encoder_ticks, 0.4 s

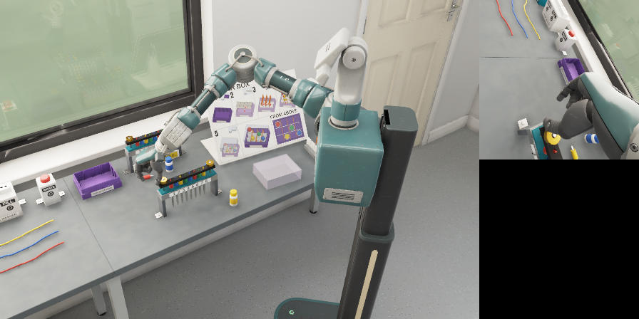R joints 106 24 -122 91 64 -55 85, 645 -43 152, -1 0 -100, 100 -8 -1, 24, tips 23 19 124, 15 74 126, 7 44 74, -10 40 66, -21 38 54. Torso joints 702. Base. Camera 159 1112 1163, 13 -79 -61, -99 -16 1
3249,2326,662,3078,2780,1426,3010,24,23,19,124,15,74,126,7,44,74,-10,40,66,-21,38,54,702,0,0,2048

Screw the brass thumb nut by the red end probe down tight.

3266,2361,643,3117,2767,1434,3015,24,15,20,124,15,74,126,6,44,74,-10,40,65,-21,38,54,702,0,0,2046
